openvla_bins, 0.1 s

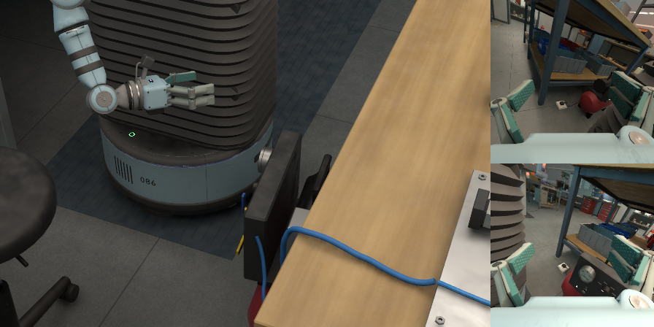R -91 -176 1819, 93 -18 31, 36 39 -85, 120. L 165 -539 2233, 60 58 -55, -74 12 -66, 120. Camera 1661, 0 -75 -66

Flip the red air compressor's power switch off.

128 128 128 128 128 128 170 128 128 128 128 128 128 255
